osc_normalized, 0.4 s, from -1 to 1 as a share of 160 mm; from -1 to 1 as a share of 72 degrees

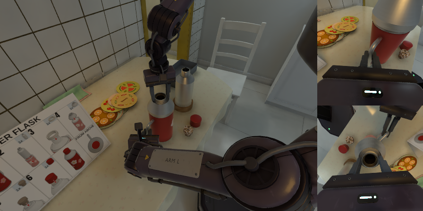R 527 -72 261, 0 0 -100, 90 43 0, 51. L 570 17 127, 12 -87 -47, -99 -14 0, 11. Base. Camera 415 413 689, 17 -70 -70, -98 -20 -4

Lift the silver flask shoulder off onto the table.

[-0.005, 0.000, 0.002, 0.002, -0.001, 0.151, 0.26, 0.000, 0.000, 0.000, 0.000, 0.000, 0.000, 1.00, 0.000, 0.000, 0.000]
